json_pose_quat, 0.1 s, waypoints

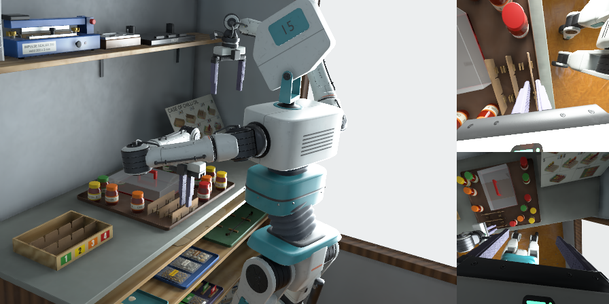R 436 -63 1278, 0 0 -100, 0 -100 0, 128. L 322 214 904, 0 0 -100, -96 -29 0, 16. Base. Camera -920 1262 1679, 67 -67 -33, -69 -72 8
{"right": {"position": [0.436, -0.063, 1.278], "rotation": [0.000, -1.000, 0.000, 0.000], "gripper": 0.128}, "left": {"position": [0.322, 0.214, 0.904], "rotation": [0.000, -0.803, 0.596, 0.001], "gripper": 0.016}, "base": [0.000, 0.000, 0.000]}

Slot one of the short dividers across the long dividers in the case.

{"left": {"position": [0.322, 0.214, 0.889], "rotation": [0.001, -0.803, 0.596, 0.000]}, "base": [0.000, 0.000, -0.001]}
